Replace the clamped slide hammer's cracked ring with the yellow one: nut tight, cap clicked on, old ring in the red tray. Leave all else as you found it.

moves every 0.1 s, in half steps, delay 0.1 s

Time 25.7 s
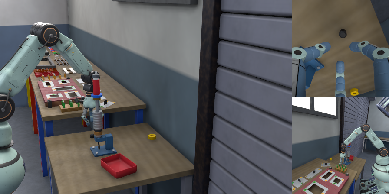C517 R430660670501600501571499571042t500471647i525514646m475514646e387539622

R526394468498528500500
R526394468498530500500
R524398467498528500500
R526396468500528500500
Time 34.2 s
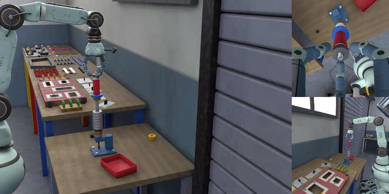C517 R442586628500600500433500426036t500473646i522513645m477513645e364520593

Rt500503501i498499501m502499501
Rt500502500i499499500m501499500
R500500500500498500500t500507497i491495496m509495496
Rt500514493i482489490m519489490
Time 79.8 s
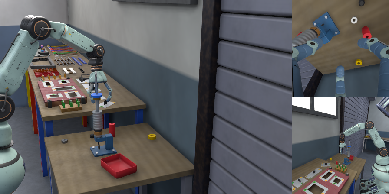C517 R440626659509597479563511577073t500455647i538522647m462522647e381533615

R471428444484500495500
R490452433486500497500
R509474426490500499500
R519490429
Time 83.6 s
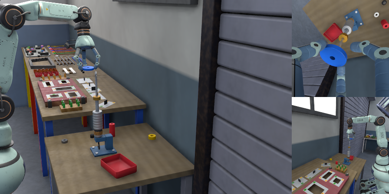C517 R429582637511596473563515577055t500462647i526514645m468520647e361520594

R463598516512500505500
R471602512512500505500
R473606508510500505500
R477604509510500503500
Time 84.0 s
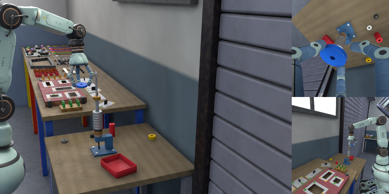C517 R421605641508598480562511578055t500462647i526514645m468520647e360519593

R482604507510500503500
R482606507510500505500
R482606507510500505500
R482606507510500503500
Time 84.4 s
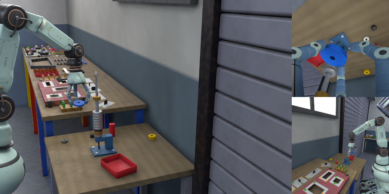C517 R416628643505599487562507578055t500462647i526514645m468520647e364521597

R480608505512500503500
R482606505512500505500
R482606507510500505500m505491498
R482604507510500503500
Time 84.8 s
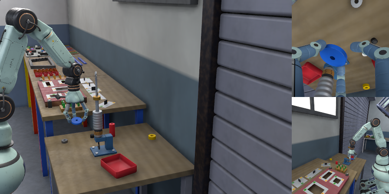C517 R412652645502600494562503578055t500462647i526514645m468520647e372525606

R484602505508500503500
R490594501506500502500
R494576502
R496552500
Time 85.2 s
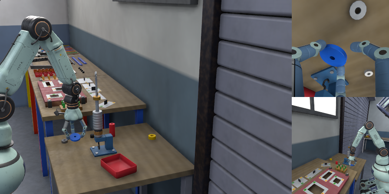C517 R409674646500600499562501579055t500462647i526514645m467520647e383534617

R498534500
R500524500
R500518500t500505499m504494499
R500510500502502500500t500502500m501498500
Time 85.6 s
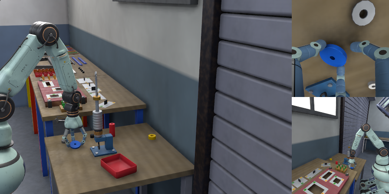C517 R408683646500600500562500578055t500462647i526514645m467520647e388540622

R500502500502504500500t500499500i501501500m499501500
R500502500500502500500t500497500i503502500m497502500
Rt500495499i505503500m495503500
Rt500493499i510506501m492504500
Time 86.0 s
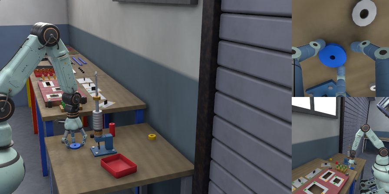C517 R408684646500600500563500577057t500460647i527515645m468520646e389541623

Ri509506501m491504500
Rt500499500i507504501m491503500
R500492500i504502501
R500480500i500500501m496501501
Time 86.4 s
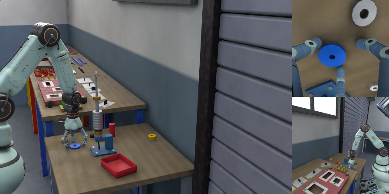C517 R408684646500600500563500578074t500453646i536521646m461523646e389541623

R502456500t500512500i496498500m510495500
R504430500498498498500i495497500m510495500
R514412501492494496500t500506500i495497500m511494500
R524402502488490493500t500504500i496498500m504498500
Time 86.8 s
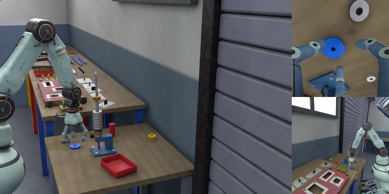C517 R409675646501600500563500578063t500463647i535520647m464521647e383535618

R532400502485488491500t500502500i496498500m504498500
R534400502483488489500t500503499i497498499m503498499
R536398504481486489500t500506499i493496498m508496498
R536400502481486491500t500502500i498499500m502499500
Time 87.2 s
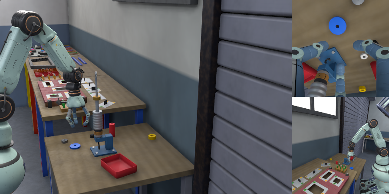C517 R415653646508599490556504583053t500467646i530517646m469518646e373526608

R534402502483486491500t500504499i495497499m505497499
R534402502483486491500t500497501i502501501m498501501
R536406500481488491500
R536410498481488491500
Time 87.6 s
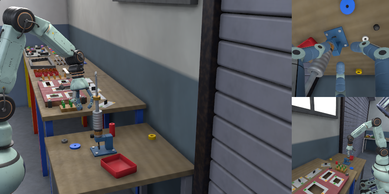C517 R423631646516596479548511587044t500470646i526515646m474515646e368523603

R541428483484490493500
R547458461490494495500
R549482449
R545496447
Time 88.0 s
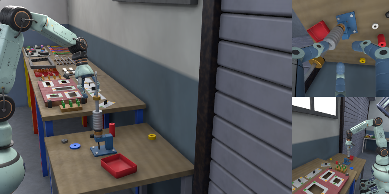C517 R432616641523593470542518589050t500467647i528516646m472517646e366522600

R535502456498500500500
R522502469t500501500i499500500m501500500
R513502483t500505500i496498500m504498500
R504500494500502498500
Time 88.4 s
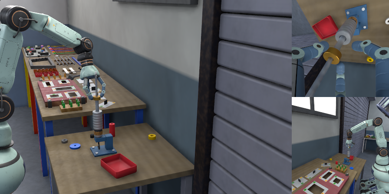C517 R439615632523592469542519589050t500467647i528516646m472517646e367522599

Rt500505500i496498500m504497500
Rt500504500i496498500m504497500
Rt500501500i500499500m500499500
Rt500504498i496498498m504497498
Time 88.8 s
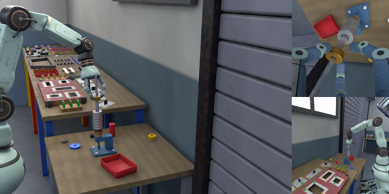C517 R440615631523592469543519588040t500473647i524514646m475515647e367522598

Rt500505498i495497498m507496497
hold
R500500500t500505499i496498499m507495498
R500492500
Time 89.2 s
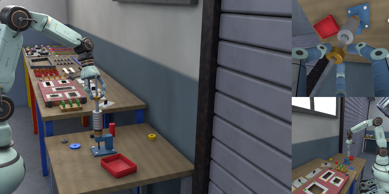C517 R440615631523592469543519588035t500474646i519511645m476515646e367522598

R500478500
R500454500t500506498
R500428502
R500408502
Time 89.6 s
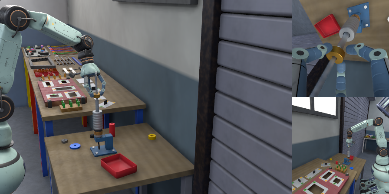C517 R440610631523592469543519588033t500474647i517510644m477515646e365521597

R500396502
R500394500m505493498
R500392500
R498408504
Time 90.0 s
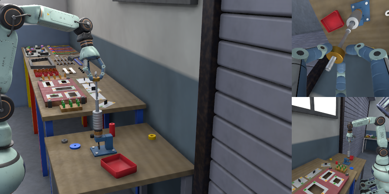C517 R440589631523592469543519588033t500474647i517510644m477515647e361520594

R498430506
R491460513500500500500
R485494523502500502500
R476528533504500504500
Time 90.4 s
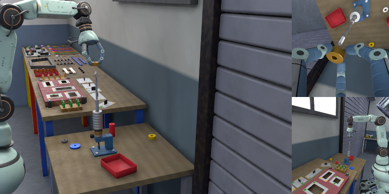C517 R439573632523592469543518588033t500474647i517510644m477515647e361519593

R467556544508500504500
R463576546510500507500
R463588544509500509500
R468592538510500507500t500505498m504492497
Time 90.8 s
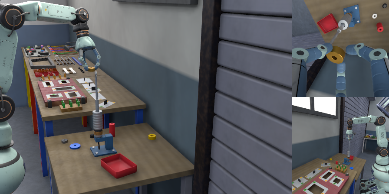C517 R432584641520594474542516589033t500474647i517510644m477515647e361520594

R470596534510500507500
R472596530510500507500
R476598529510500507500
R476598527509500509500
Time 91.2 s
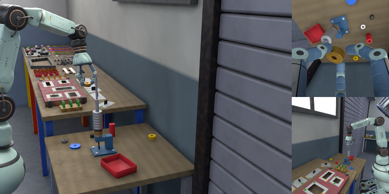C517 R426605649515597480542512590033t500474647i517510644m477514646e364521598

R474600526509498509500
R476598527510498507500
R476596527510500505500
R476598527510500507500
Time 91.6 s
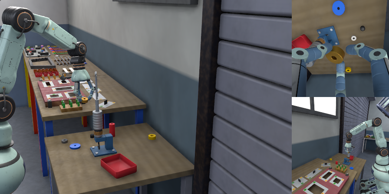C517 R420627655510599486540509591033t500474647i517510644m477514646e368524604

R476600525512500507500
R476598525512500507500
R476598525510500507500
R476600527510498507500
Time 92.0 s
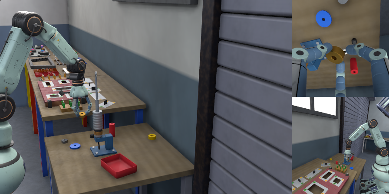C517 R415650661505600493540504591033t500474647i517510644m476514646e375529613

R478598525510498507500
R483594519508500504500
R489586511
R494564504
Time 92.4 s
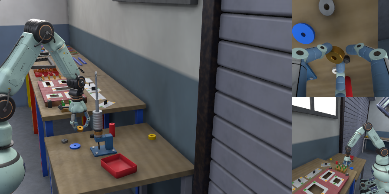C517 R410671667500600499540501592033t500474647i517510644m476514646e383539625

R498544500
R500526500
R500520500
R500512500t500502499m502497499
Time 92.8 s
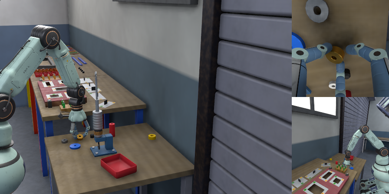C517 R410682667500600500540500592033t500474647i517510644m476514646e387545631

R500506500500502500500t500499500m499500500
Rt500498500i502501500m498501500
R500500500500502502500t500496500i504502500m496502500
Rt500494500i508505501m495503500
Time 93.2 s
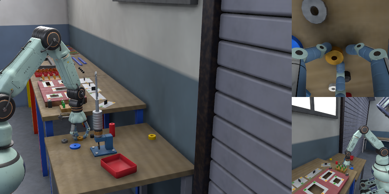C517 R410684668500600500541500591035t500472647i517510644m475515646e387546632

Ri508505502
R500500500i507504502m498501500
R500492500
R500478500t500499500i504502501
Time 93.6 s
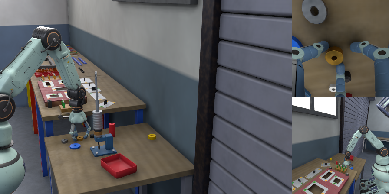C517 R410684668500600500541500591049t500467647i526515646m471517647e387546632

R502452496500500498500t500494500i507504500m495502500
R509424491496500496500
R519410479489500491500m496502500
R532408466483498487500i502501500
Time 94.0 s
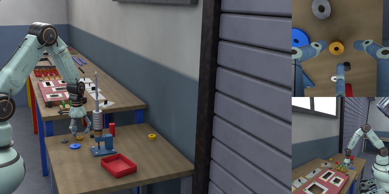C517 R410674666501600499541500591059t500462647i532519646m468519647e383540626

R541410456477498485500
R545410451475500482500
R547410451475500482500
R547412451475498482500
